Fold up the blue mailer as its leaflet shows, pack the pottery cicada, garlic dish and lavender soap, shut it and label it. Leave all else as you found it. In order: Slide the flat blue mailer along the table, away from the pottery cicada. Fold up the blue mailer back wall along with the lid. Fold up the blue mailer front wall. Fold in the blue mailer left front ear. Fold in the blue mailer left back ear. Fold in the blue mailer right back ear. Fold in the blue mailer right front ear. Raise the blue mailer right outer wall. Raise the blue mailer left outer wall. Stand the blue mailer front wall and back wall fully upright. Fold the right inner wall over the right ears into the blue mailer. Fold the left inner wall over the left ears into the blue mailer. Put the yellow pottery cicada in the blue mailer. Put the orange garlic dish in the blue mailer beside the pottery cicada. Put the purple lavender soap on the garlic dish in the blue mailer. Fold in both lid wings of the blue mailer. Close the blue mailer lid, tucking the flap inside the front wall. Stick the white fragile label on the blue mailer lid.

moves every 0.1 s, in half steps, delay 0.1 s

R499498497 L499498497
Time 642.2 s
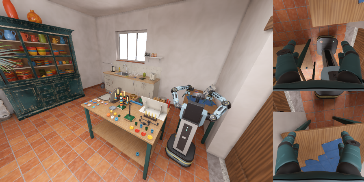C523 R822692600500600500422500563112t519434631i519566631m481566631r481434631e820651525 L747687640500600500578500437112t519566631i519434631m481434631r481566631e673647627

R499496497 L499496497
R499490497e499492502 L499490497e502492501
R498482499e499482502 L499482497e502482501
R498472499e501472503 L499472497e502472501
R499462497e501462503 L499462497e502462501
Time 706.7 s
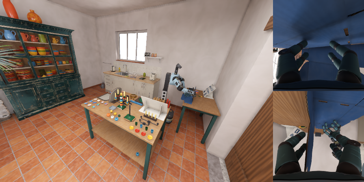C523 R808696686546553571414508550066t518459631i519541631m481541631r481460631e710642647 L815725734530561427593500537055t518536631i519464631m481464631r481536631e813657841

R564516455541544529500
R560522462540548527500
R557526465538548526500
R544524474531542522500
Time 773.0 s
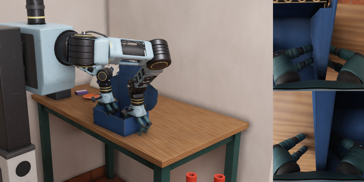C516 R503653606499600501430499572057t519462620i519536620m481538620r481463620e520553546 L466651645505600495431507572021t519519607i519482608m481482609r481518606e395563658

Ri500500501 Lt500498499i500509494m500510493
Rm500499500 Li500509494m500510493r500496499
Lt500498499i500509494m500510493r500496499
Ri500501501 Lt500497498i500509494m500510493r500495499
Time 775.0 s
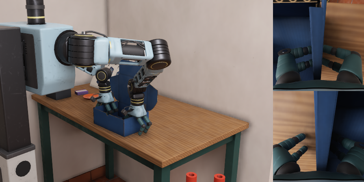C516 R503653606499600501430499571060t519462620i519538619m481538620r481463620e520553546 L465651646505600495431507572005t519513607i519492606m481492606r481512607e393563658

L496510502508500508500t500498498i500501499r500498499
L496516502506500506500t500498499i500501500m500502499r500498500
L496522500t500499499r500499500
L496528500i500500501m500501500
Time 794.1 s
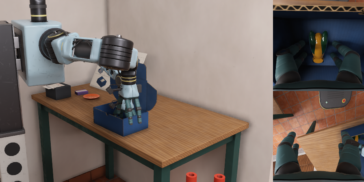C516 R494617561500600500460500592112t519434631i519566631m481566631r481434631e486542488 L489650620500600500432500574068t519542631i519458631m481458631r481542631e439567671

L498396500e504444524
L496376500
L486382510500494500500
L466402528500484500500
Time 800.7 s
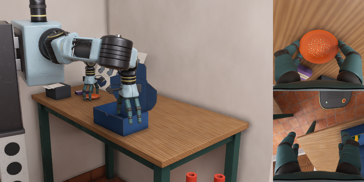C516 R494617561500600500460500592112t519434631i519566631m481566631r481434631e486542488 L432651739500600500470500405091t519554631i519447631m481449631r481553631e376555707

hold
L498496498m500521500
L498490498
L498478498
L500462498
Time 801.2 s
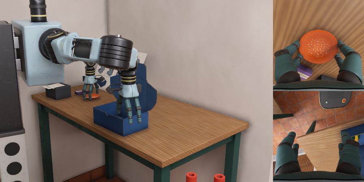C516 R494617561500600500460500592112t519434631i519566631m481566631r481434631e486542488 L432650739500600500470500405088t519552631i519448631m481450631r481551631e376555707

L500446498
L500446498
L498462498
hold
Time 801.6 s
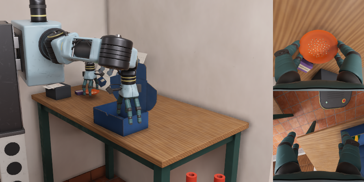C516 R494617561500600500460500592112t519434631i519566631m481566631r481434631e486542488 L432642739500600500470500405088t519552631i519448631m481450631r481551631e372552707

hold
hold
L500458496
L502420490500502500500
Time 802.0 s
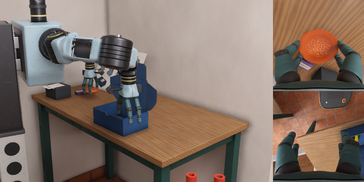C516 R494617561500600500460500592112t519434631i519566631m481566631r481434631e486542488 L432641739500600500470500405088t519552631i519448631m481450631r481551631e372552707

L504408464500504500500
L510424434500508500500
L516452400500512500500
L520474378498516500500
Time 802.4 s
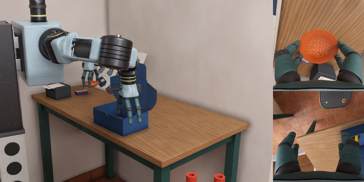C516 R494617561500600500460500592112t519434631i519566631m481566631r481434631e486542488 L434628732500600501467501405088t519552631i519448631m481450631r481551631e366549706

L522486364498518500500
L522492358498518500500
L522492356498518500500
L522492354498518500500e532500508
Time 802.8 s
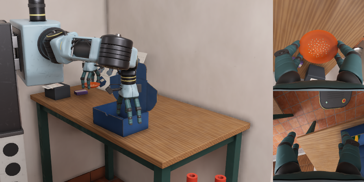C516 R494617561500600500460500592112t519434631i519566631m481566631r481434631e486542488 L438625710500600501458501409088t519552631i519448631m481450631r481551631e364548706

L522492354498518500500e544502508
L522492356498518500500e556500510
L522492356498520500500
L524492358498520500500
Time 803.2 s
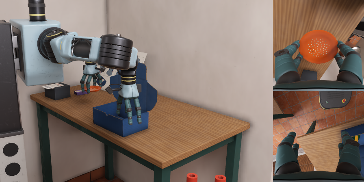C516 R494617561500600500460500592112t519434631i519566631m481566631r481434631e486542488 L442624686500600501449501414088t519552631i519448631m481450631r481551631e370548707

L532494362498518500500
L542494368498518500500
L560496378498518500500
L576496386498518500500e644508470
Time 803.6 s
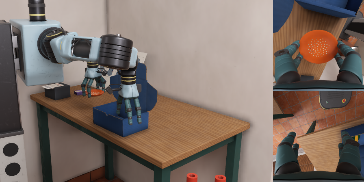C516 R494617561500600500460500592112t519434631i519566631m481566631r481434631e486542488 L448623664500600501440500420088t519552631i519448631m481450631r481551631e386550708

L590498394498518500500
L598498398498518498500
L602498400500520498500
L598498406500518498500
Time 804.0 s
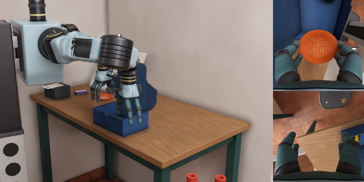C516 R495617561500600500460500592112t519434631i519566631m481566631r481434631e486542488 L464623646499600500432500427088t519552631i519448631m481450631r481551631e410552702

L568498432498512498500
L536498464498506498500
L510498488
hold
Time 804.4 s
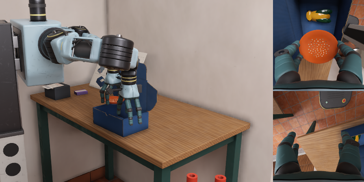C516 R495617561500600500460500592112t519434631i519566631m481566631r481434631e486542488 L475623635499600500427500432088t519552631i519448631m481450631r481551631e425554692

hold
hold
hold
hold
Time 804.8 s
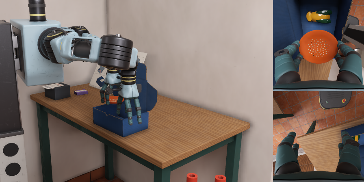C516 R494617561500600500460500592112t519434631i519566631m481566631r481434631e486542488 L475623635500600500427500432088t519552631i519448631m481450631r481551631e425554692

L498498502
hold
hold
L498500502
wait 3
L496530500
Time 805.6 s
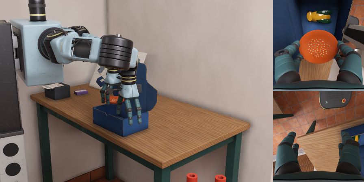C516 R495617561500600500460500592112t519434631i519566631m481566631r481434631e486542488 L475623636500600500427500432088t519552631i519448631m481450631r481551631e425554692

L496560500e504522492
L496586500
L498594500
L496594498
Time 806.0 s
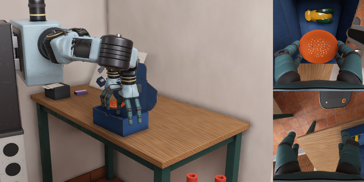C516 R494617561500600500460500592112t519434631i519566631m481566631r481434631e486542488 L475631636499600500427500432088t519552631i519448631m481450631r481551631e426557691

L496588500
L496570500
L496548500
L498526500
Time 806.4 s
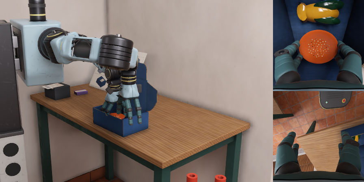C516 R495617561500600500460500592112t519434631i519566631m481566631r481434631e486542488 L475647635499600500427500432088t519552631i519448631m481450631r481551631e426565688

hold
hold
hold
hold
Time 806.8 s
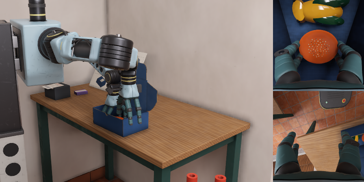C516 R494617561500600500460500592112t519434631i519566631m481566631r481434631e486542488 L475650635500600500427500432088t519552631i519448631m481450631r481552631e426567687

Lt500493501i500512501m500511501r500489501
Lt500499500i500499500m500499500r500499500
Lt500502500i500498500m500498500r500502500
Lt500504500i500496500m500496500r500504500
Lt500507500i500494500m500493500r500507500
Lt500507500m500492500r500507500
Lt500504500i500497500m500495500r500504500
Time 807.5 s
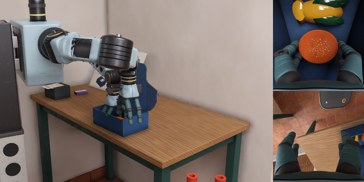C516 R494617561500600500460500592112t519434631i519566631m481566631r481434631e486542488 L475650635500600500427500432098t519556631i519443631m481445631r481556631e426567687

Lt500501500
L498476500i500501500e500486506
L498436500e500464514
L498400502e500446520
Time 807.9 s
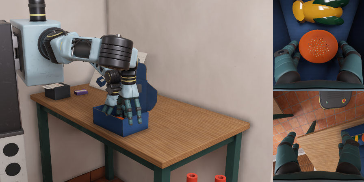C516 R495617561500600500460500592112t519434631i519566631m481566631r481434631e486542488 L475649635500600500427500432104t519560631i519440631m481440631r481560631e426566687

L496380502
L488384508500496500500
L472400522500488500500
L446428546500476502500
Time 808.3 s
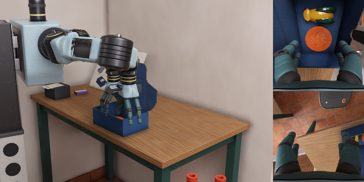C516 R494617561500600500460500592112t519434631i519566631m481566631r481434631e486542488 L475631636501600500427500432103t519560631i519441631m481440631r481560631e425557691

L418460572500462502500
L398484592500452502500
L388496604500448502500e360486562
L390500610500446502500e348486550
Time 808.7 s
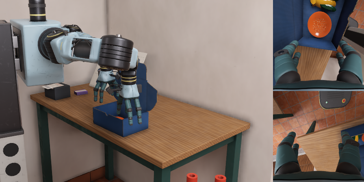C516 R495617561500600500460500592112t519434631i519566631m481566631r481434631e486542487 L464622646501600500441500419103t519560631i519441631m481440631r481560631e412553701

L400500616500444502500e342482536
L414504624500444502500
L428506634502444502500
L440506642502444502500
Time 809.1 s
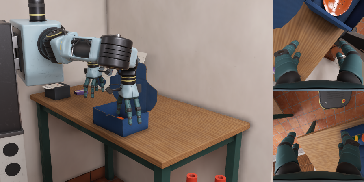C516 R494617561500600500460500592112t519434631i519566631m481566631r481434631e486542488 L447622665501600499469500405103t519560631i519441631m481440631r481560631e385550708

L446506646502444502500
L450506648502444502500
L450506648502444502500
L450506648502444500500
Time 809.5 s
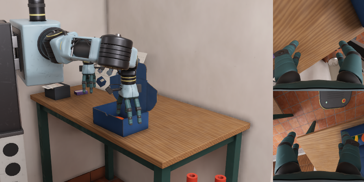C516 R494617561500600500460500592112t519434631i519566631m481566631r481434631e486542488 L438623689500600500501500400103t519560631i519441631m481440631r481560631e365548706

L450506650502444500500
L450508650502444500500
L450506650502444500500
L450506648502444502500
